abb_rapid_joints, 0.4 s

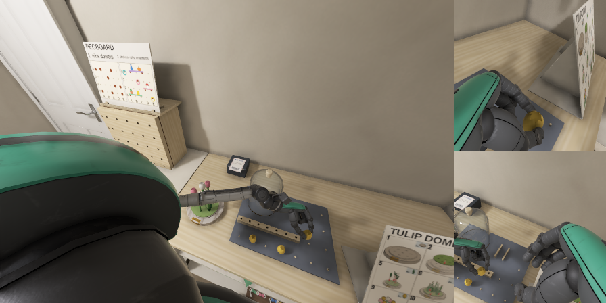R joints 54 65 -34 118 -87 74 -151, 421 -161 480, -18 38 -91, 91 42 -1, 30, tips 15 24 125, 21 69 126, 4 70 125, -12 70 122, -28 72 109. L joints 17 36 -43 95 78 -35 14, 429 13 167, -23 -72 -65, -95 30 0, 10, tips 15 -30 124, 16 -65 125, 6 -45 62, -10 -43 56, -22 -42 51. Torso joints 424. Base. Head 42 38. Camera 66 58 716, 58 53 -62, 67 -74 0
T_ROB_R: MoveAbsJ [53.7,64.9,-33.7,118.0,-86.7,73.6,-150.7], vmax, fine, tool0;
T_ROB_R: g_MoveTo 30.2;
T_ROB_R: Set_thumb [15.0,24.1,124.5];
T_ROB_R: Set_index [21.0,69.1,125.6];
T_ROB_R: Set_middle [4.0,69.5,125.1];
T_ROB_R: Set_ring [-12.4,70.1,121.7];
T_ROB_R: Set_little [-27.7,71.8,109.3];
T_ROB_L: MoveAbsJ [17.3,35.5,-42.6,94.5,77.7,-35.2,13.9], vmax, fine, tool0;
T_ROB_L: g_MoveTo 9.8;
T_ROB_L: Set_thumb [15.1,-30.4,124.1];
T_ROB_L: Set_index [15.6,-65.3,125.1];
T_ROB_L: Set_middle [6.3,-45.2,62.5];
T_ROB_L: Set_ring [-9.9,-42.7,55.9];
T_ROB_L: Set_little [-21.7,-41.6,50.7];
Set_torso [424.1];
Set_base [0.0,0.0,0.0];
Set_head [42.0,38.1];

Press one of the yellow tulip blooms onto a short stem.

T_ROB_R: g_MoveTo 30.0;
T_ROB_R: Set_thumb [15.1,24.0,124.5];
T_ROB_R: Set_index [21.0,69.4,125.8];
T_ROB_R: Set_middle [4.1,68.9,125.1];
T_ROB_R: Set_little [-27.6,71.6,109.3];
T_ROB_L: MoveAbsJ [9.9,51.2,-31.7,104.9,91.7,-38.4,9.2], vmax, fine, tool0;
T_ROB_L: g_MoveTo 0.0;
T_ROB_L: Set_thumb [16.3,-41.9,120.6];
T_ROB_L: Set_index [17.4,-55.0,122.2];
T_ROB_L: Set_middle [6.3,-44.4,63.0];
T_ROB_L: Set_ring [-10.1,-43.0,55.8];
T_ROB_L: Set_little [-21.3,-41.6,50.6];
Set_base [-0.1,-0.2,0.0];
